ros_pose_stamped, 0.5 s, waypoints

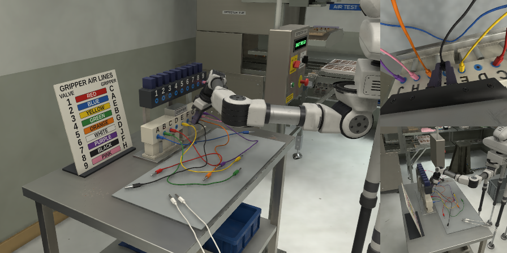R 838 -231 109, 43 -10 -90, 20 98 -1, 11. Base. Camera 346 1189 652, 32 -88 -35, -94 -34 0
pose: {position: {x: 0.8385, y: -0.2315, z: 0.1087}, orientation: {x: 0.098, y: 0.969, z: -0.027, w: 0.223}}
gripper: {position: 0.0112}
base: {forward: 0.0000, left: 0.0000, turn_left: 0.000}

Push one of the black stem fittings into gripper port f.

pose: {position: {x: 0.8670, y: -0.2373, z: 0.1083}, orientation: {x: 0.098, y: 0.969, z: -0.029, w: 0.225}}
gripper: {position: 0.0000}
